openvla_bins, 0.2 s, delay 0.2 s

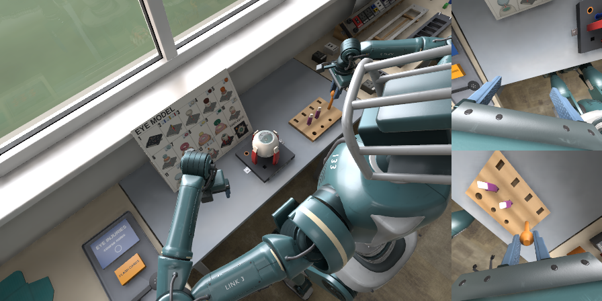R 443 -234 1100, 9 52 85, -18 -83 52, 26. L -49 140 808, 9 51 85, 98 -21 3, 100. Base. Camera 970, -9 -52 -85

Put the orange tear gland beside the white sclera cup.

110 119 99 128 130 131 37 128 128 128 128 128 128 232 128 128 128
